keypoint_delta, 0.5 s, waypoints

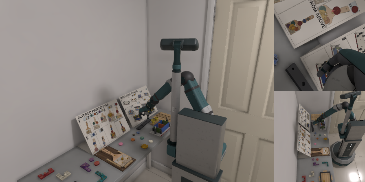R 41 764 1464, 13 96 24, -88 0 47, 28, tips 15 17 124, 15 77 125, 6 44 75. Base. Camera 870, -1 33 94, 100 3 0

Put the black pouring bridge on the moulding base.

R499510517500500499500500501t500500500i500500500m500499499 B500500500
